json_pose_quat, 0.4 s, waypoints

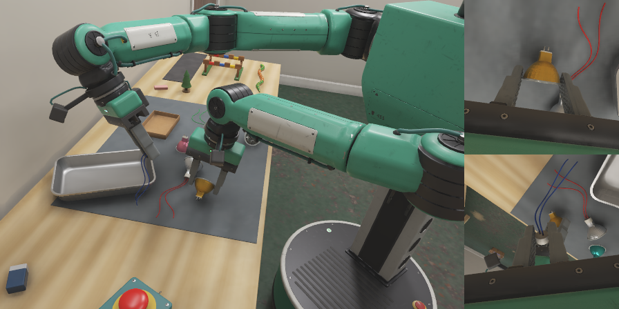R 719 -203 153, -35 38 -86, -1 -92 -40, 16. L 601 -182 40, 14 -13 -98, 63 -76 19, 49. Camera 941 302 538, -53 -63 -57, -80 59 10
{"right": {"position": [0.719, -0.203, 0.153], "rotation": [0.200, -0.963, -0.030, 0.178], "gripper": 0.016}, "left": {"position": [0.601, -0.182, 0.040], "rotation": [0.084, 0.936, 0.338, 0.044], "gripper": 0.049}}

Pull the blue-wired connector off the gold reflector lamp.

{"right": {"position": [0.758, -0.288, 0.177], "rotation": [0.115, -0.985, 0.050, 0.119], "gripper": 0.000}, "left": {"position": [0.601, -0.182, 0.024], "rotation": [0.076, 0.929, 0.361, 0.024], "gripper": 0.039}}
